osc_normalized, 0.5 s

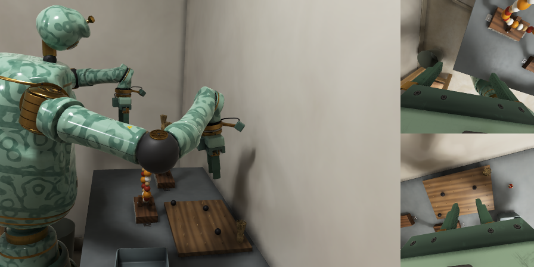R 535 -252 207, 15 -1 -99, -12 -99 0, 39. L 360 332 215, 0 -1 -100, 1 -100 1, 110. Base. Camera 123 -1173 583, 35 90 -25, 94 -35 6

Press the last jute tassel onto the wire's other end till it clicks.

[0.278, -0.463, -0.434, 0.000, 0.000, 0.000, 0.28, 0.000, 0.000, 0.000, 0.000, 0.000, 0.000, -1.00, 0.000, 0.000, 0.000]
